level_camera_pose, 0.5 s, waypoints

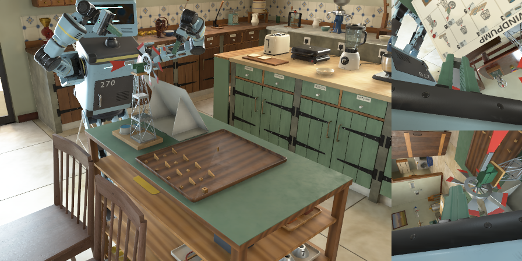R -352 280 1758, 76 47 -45, -52 86 3, 0. L -121 431 2096, -42 87 -25, -12 -33 -94, 12. Base. Camera 1692, 0 40 92, 100 1 0
R412570689576547455448586503000 L470608774458587475488467406012 B500500500

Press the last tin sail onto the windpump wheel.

R421575690557568454443573537000 L462597757439572467504460408000
